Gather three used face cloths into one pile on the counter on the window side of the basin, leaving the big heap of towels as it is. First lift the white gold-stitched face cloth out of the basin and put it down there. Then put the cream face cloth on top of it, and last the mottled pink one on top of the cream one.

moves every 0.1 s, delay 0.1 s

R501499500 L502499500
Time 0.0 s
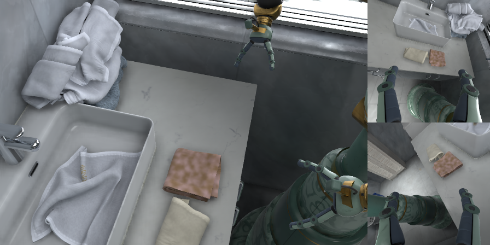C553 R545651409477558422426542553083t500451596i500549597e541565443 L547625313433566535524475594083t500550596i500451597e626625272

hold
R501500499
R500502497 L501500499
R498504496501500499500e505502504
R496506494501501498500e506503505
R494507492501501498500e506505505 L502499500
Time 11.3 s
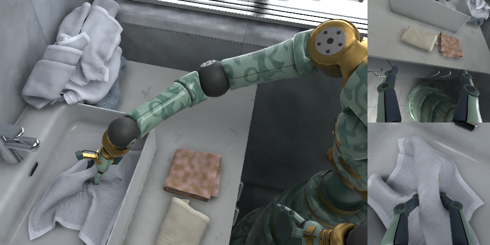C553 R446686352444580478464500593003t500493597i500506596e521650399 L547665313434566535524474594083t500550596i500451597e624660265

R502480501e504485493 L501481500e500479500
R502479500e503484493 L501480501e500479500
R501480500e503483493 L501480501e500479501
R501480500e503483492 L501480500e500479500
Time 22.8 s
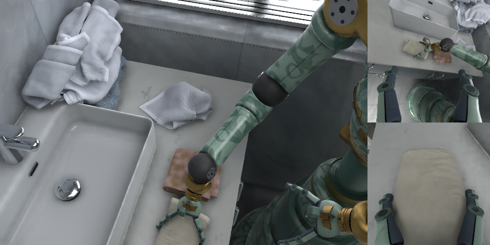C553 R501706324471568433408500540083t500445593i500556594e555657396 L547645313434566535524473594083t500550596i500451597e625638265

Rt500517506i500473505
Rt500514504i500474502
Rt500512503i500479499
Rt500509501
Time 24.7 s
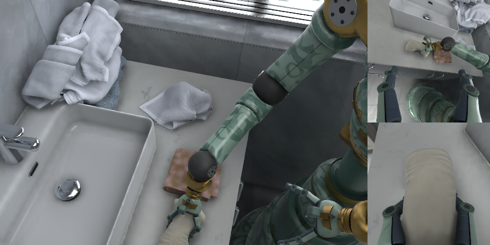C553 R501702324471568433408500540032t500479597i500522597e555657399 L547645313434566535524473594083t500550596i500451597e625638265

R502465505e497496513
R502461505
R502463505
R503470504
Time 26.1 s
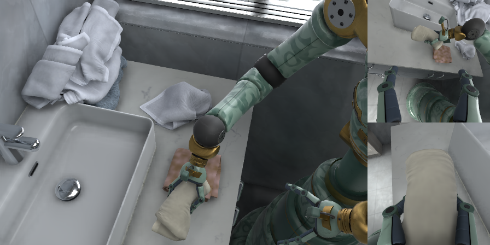C553 R502679337465568436413500548032t500479597i500522597e559654414 L547645313434566535524473593083t500550596i500451597e625638265

R501488552500516500500
R500490552500516500500
R500492552500516500500
R501494553500516500500
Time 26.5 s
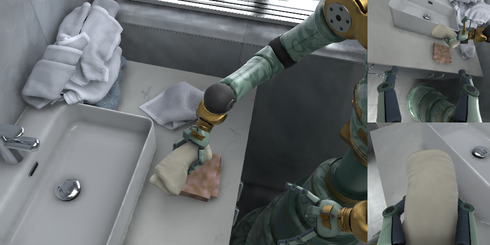C553 R501674359451568446427500568032t500479597i500522597e570650427 L547645313434566535524474594083t500550596i500451597e625638265

R501497553500516501500
R500500553500516501500
R500504552500515500500e524488515
R501507552500515500500e522489512
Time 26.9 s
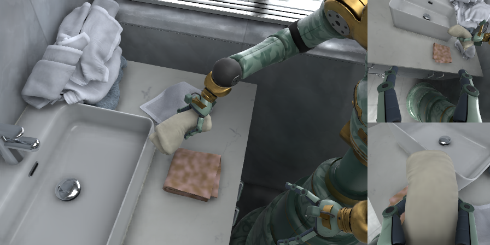C553 R501674383439568460445500583032t500479597i500521597e582645435 L547645313434566535524474594083t500550596i500451597e625638265

R501510552500515500500
R500512551500515500500
R500516549500514500500
R501522546501513500500
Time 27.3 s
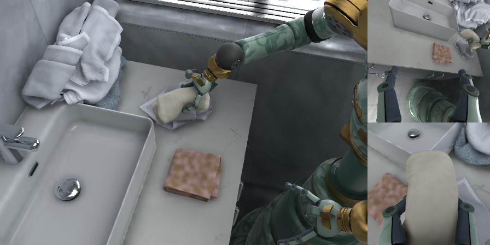C553 R501679406432568474465500594032t500479597i500521597e590642437 L547645313434566535524474594083t500550596i500451597e625638265

R501531535501511500500
R501537523500509500500
R501534513500506500500
R501526506500503500500
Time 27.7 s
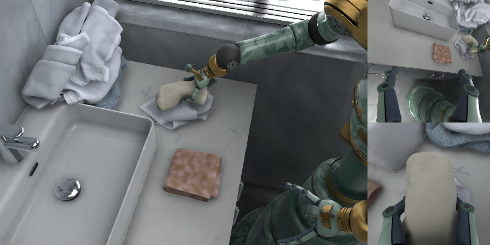C553 R501693420429568485480500598032t500479597i500521597e591646434 L547645313434566535524474594083t500550596i500451597e625638265

R501513501
R501503500
R501500500
hold
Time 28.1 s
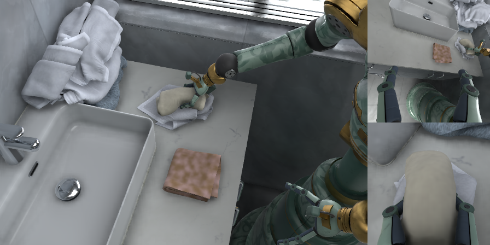C553 R501698420428568486481500598032t500479597i500521597e591646433 L547645313434566535524474594083t500550596i500451597e625638265

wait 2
Rt500492501i500508501
Rt500473499i500526499
Rt500459491i500543490
Rt500458483i500544482
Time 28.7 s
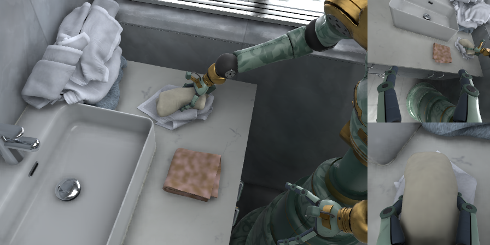C553 R501698420428568486481500598083t500448594i500551595e591646433 L547645313434566535524474594083t500550596i500451597e625638265

Rt500471482i500531482
hold
hold
hold
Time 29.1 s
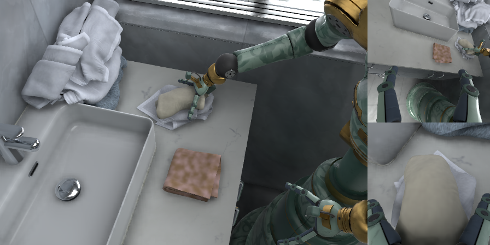C553 R501698420428568486481500598083t500429581i500573580e591646433 L547645313434566535524474594083t500550596i500451597e625638265

Re499498503
Re497495506
Re495493509
R502496501e497491509
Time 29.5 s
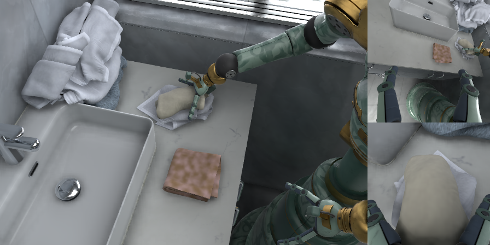C553 R501698420428568486481500598083t500427579i500573580e589645435 L547645313434566535524474594083t500550596i500451597e625638265

R505484501e505490509
R509473498e513491506
R513465489500502500500e520498498
R514465477500505500500e521508486
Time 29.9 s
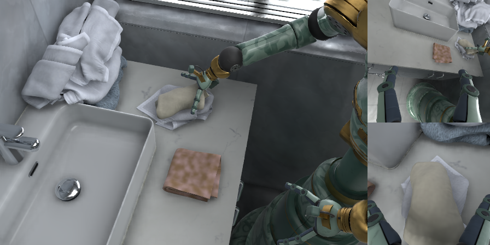C553 R504688419428568487482500598083t500427579i500573580e595642437 L547645313434566535524474594083t500550596i500451597e625638265

R512477463500507499500
R510489452500509499500
R509497448500510499500
R508502447500510499500
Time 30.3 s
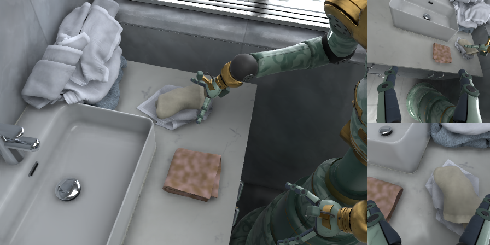C553 R509682400428570496495500600083t500427579i500573580e600653419 L547645313434566535524474594083t500550596i500451597e625638265

R507506448500509499500e503519443
R508510449500509498500e503512445
R508513450500509498500e500507453
R507514452500509499500e495505468
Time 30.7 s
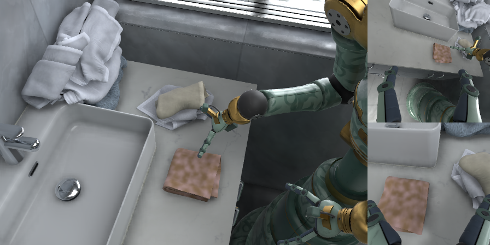C553 R512686377430572506509500600083t500427579i500573580e601659395 L547645313434566535524473594083t500550596i500451597e625638265

R506513459500507499500e491504481
R505510470500505499500e490503489
R503505486500503500500e494501495
R501501497
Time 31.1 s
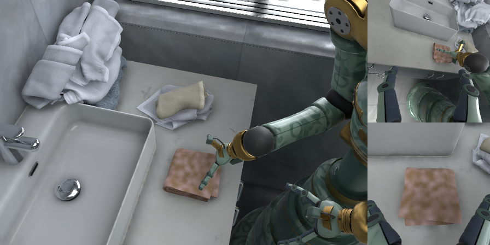C553 R514690363432572512518500598083t500427579i500573580e598660389 L547645313434566535524473593083t500550596i500451597e625638265

hold
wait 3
R500500503
hold
hold
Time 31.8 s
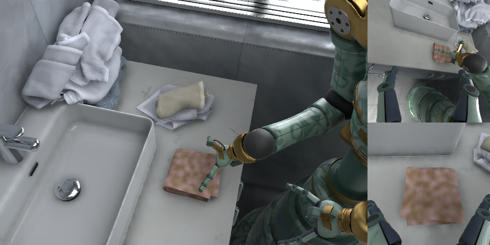C553 R513691363432572512518500598083t500427579i500573580e598660389 L547645313434566535524473593083t500550596i500451597e625638265

hold
R496513502
R492526503500501501500
R490531504
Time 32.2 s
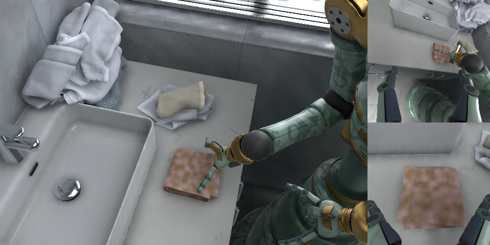C553 R512696364431572513518500598083t500427579i500573580e596661389 L547645313434566535524473593083t500550596i500451597e625638265

R490530504500501501500e487503500
R492526503
R494519503
R497510502
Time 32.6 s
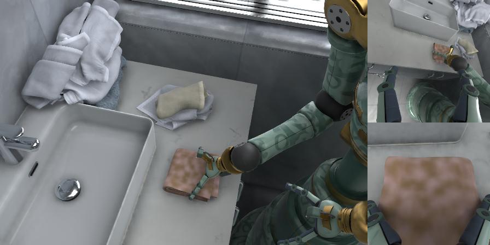C553 R508708365431571513519500598083t500427579i500573580e591662388 L547645313434566535524473593083t500550596i500451597e625638265

hold
R501500501
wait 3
Rt500512510i500488510
R500499501
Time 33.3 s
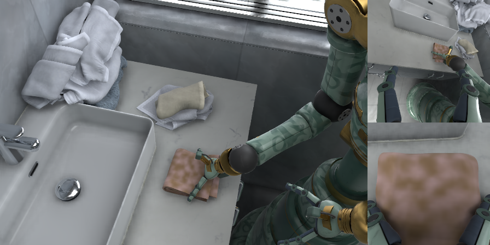C553 R508708365431571513519500598083t500428580i500572581e591662388 L547645313434566535524473593083t500550596i500451597e625638265

R500498501i500488509
R500498501t500506505i500489507
R501498501t500504503i500490506
R501497501i500489507
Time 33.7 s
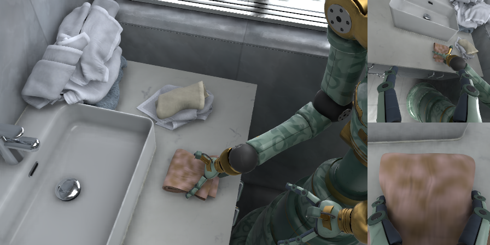C553 R508708365431571513519500598083t500438589i500558591e591662388 L547645313434566535524473593083t500550596i500451597e625638265

R500497501t500506504i500495503
R500497501t500506504i500496503
Rt500506503i500496502
Rt500506503
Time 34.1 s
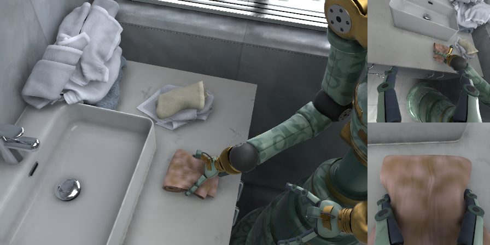C553 R508707365431571513519500598083t500444593i500553595e592662389 L547645313434566535524473593083t500550596i500451597e625638265

Rt500505503
hold
Rt500507503i500486505
Rt500522505i500462504
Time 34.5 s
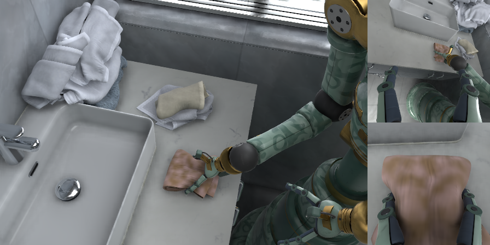C553 R508707365431571513519500598083t500448595i500549596e592662388 L547645313434566535524473593083t500550596i500451597e625638265

Rt500533504i500448496
Rt500513503i500472502
Rt500499498i500499497
Rt500506498i500500497
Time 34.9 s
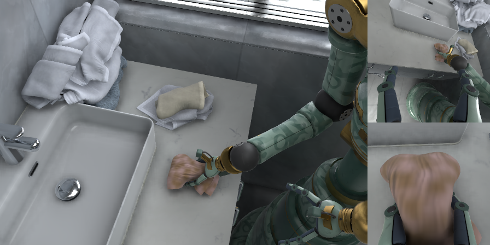C553 R508706365431571514519500598042t500468600i500520600e592662388 L547645313434566535524473593083t500550596i500451597e625638265

Rt500513498i500494494
Rt500521498i500488493
Rt500529494i500486494
Rt500532489i500495500
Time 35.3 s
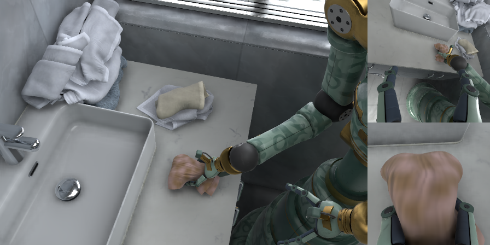C553 R508706365431571513519501598023t500483597i500516594e592662388 L547645313434566535524473593083t500550596i500451597e625638265

Rt500531486i500499503
Rt500522486i500499503
Rt500497501i500497502
Rt500487506i500493502
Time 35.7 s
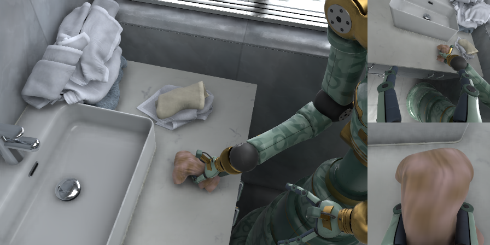C553 R508706365431571514519500598009t500500590i500520596e592662388 L547645313434566535524473593083t500550596i500451597e625638265

Rt500484507i500490502
Ri500488501
Rt500495501i500487499
Ri500487496
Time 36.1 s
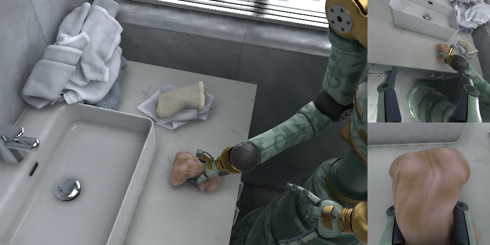C553 R508706365431571514519500598022t500484596i500516599e592662388 L547645313434566535524473593083t500550596i500451597e625638265

Ri500488494
Ri500490492
R500496501i500495492
R501489502i500504499
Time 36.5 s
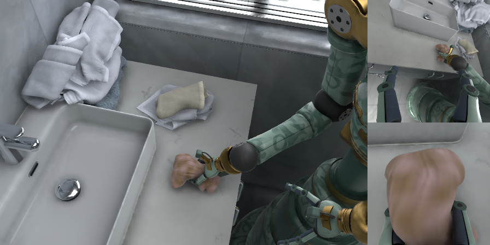C553 R508706365431571513519500598014t500483596i500508593e592662389 L547645313434566535524473593083t500550596i500451597e625638265

R502480503i500507503
R502472504e504499505
R502465505i500504503e503499506
R502461506e502499504
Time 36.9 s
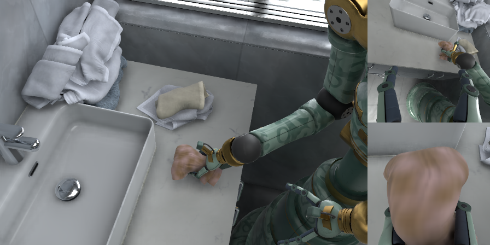C553 R508695367431571513519500598022t500483596i500516596e594661390 L547645313434566535524473593083t500550596i500451597e625638265

R502463505e501500502
R502469505e499500500
R502481503e499500500
hold
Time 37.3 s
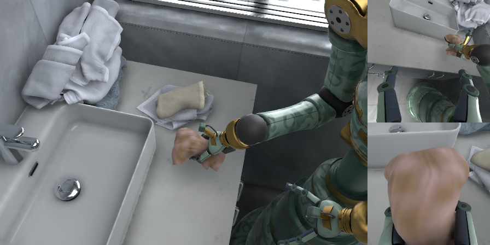C553 R509682368431571513519500598023t500483596i500517597e594661391 L547645313434566535524473593083t500550596i500451597e625638265

hold
R500500501
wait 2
R500493515500498501500
R499486529500495501500
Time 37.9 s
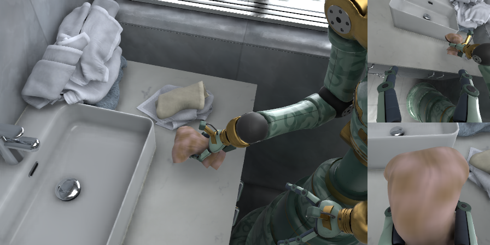C553 R509681370430571513518500598023t500483596i500517597e594661393 L547645312434566535524473593083t500550596i500451597e625638265

R499483539500493501500
R499482544500492501500e499492546
R498482546500491501500e499487551
R498484547500491501500e501481550
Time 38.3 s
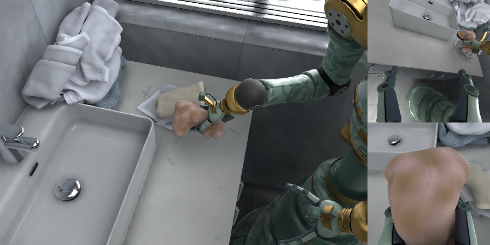C553 R508673388428570504506500600023t500483596i500517597e594658412 L547645313434566535524473593083t500550596i500451597e625638265

R499487547500491501500e504475549
R499491547500491501500
R497499547500491501500
R496509545500492501500
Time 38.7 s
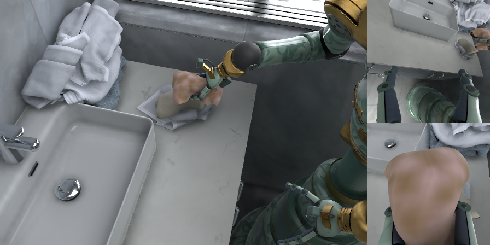C553 R507670409428569495492500600023t500483596i500517597e597645432 L547645313434566535524474594083t500550596i500451597e625638265

R493523534500494500500
R490536521500496500500
R490541510
R491539504500499501500
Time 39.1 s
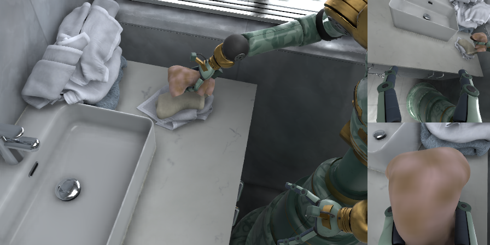C553 R502684419428568490486500599023t500483596i500517597e594642436 L547645313434566535524474594083t500550596i500451597e625638265

R493531501
R495522501500499500500e489503499
R498511500
hold
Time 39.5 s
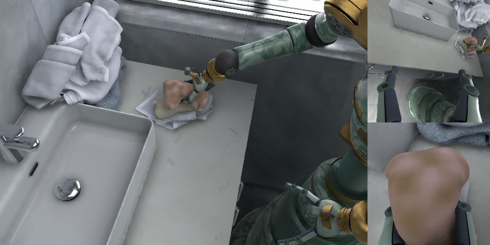C553 R500694420428568489485500599023t500483596i500517597e590645435 L547645313434566535524474594083t500550596i500451597e625638265

hold
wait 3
R502499499
hold
hold
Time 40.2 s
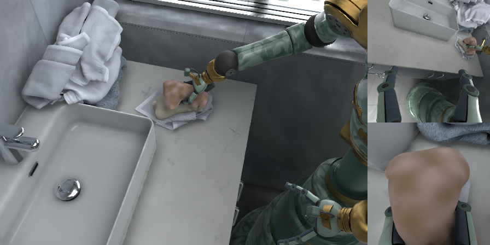C553 R500694419428568489485500599023t500483596i500517597e590645435 L547645313434566535524474594083t500550596i500451597e625638265

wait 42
Rt500499500
Rt500486502i500514502
Rt500461496i500540496
Rt500448484i500551486
Rt500460483i500542483
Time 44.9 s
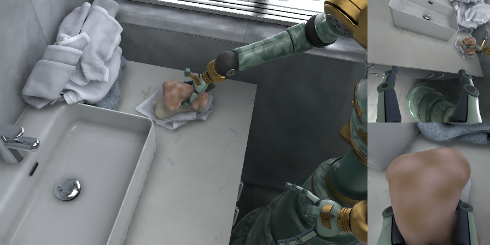C553 R500694419428568489485500599067t500460598i500538599e590645435 L547645313434566535524474594083t500550596i500451597e625638265

Rt500477484i500524484
Ri500512490
hold
hold
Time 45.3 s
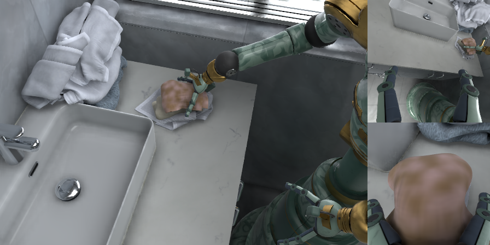C553 R500694419428568489485500599083t500428580i500570583e590645435 L547645313434566535524474594083t500550596i500451597e625638265

R505487501
R509474500
R510463492500498499500
R508457483500496498500
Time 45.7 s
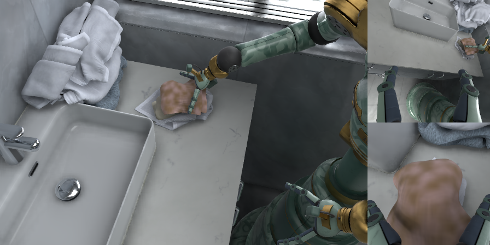C553 R502687419428568489484500599083t500427579i500573580e594642437 L547645313434566535524474594083t500550596i500451597e625638265

R503459473500494497500e493491510
R499465466501492496500
R497472468501493497500
R498479474501494498500
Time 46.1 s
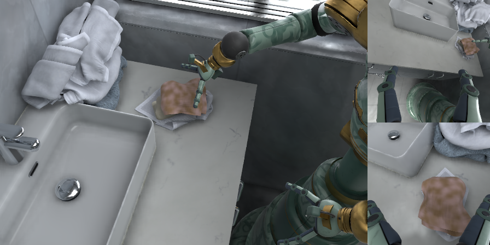C553 R503670407433572483475500597083t500427579i500573580e588640440 L547645313434566535524474594083t500550596i500451597e625638265

R500488486
R501495496
hold
hold
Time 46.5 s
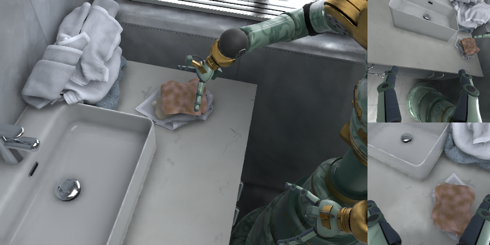C553 R502666401434573481471500596083t500427579i500573580e586640440 L547645313434566535524474594083t500550596i500451597e625638265

hold
hold
hold
hold
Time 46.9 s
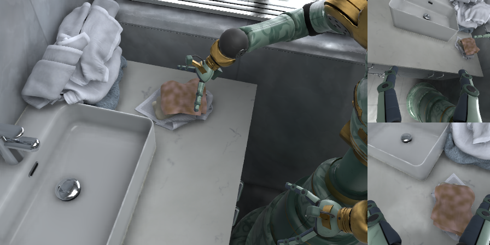C553 R502666401434573481471500596083t500427579i500573580e586640440 L547645313434566535524474594083t500550596i500451597e625638265

hold
hold
hold
hold
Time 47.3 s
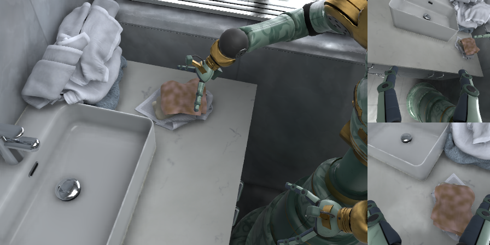C553 R502666401434573481471500596083t500427579i500573580e586640440 L547645313434566535524474594083t500550596i500451597e625638265

done
